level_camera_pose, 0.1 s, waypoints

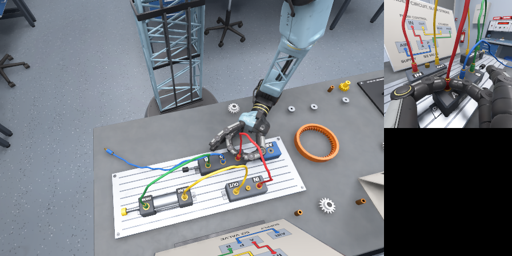R 150 710 303, -48 20 -86, -87 -1 49, 4, tips 0 -16 158, 30 95 176, 0 12 161, -30 95 176. Base. Camera 781, -1 86 51, 100 2 0
R538678326452520414413499549004t500500500i500500500m500500500r500500500 B500500500

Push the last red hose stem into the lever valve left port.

R538678326453520414412499548008t500498500m500501500
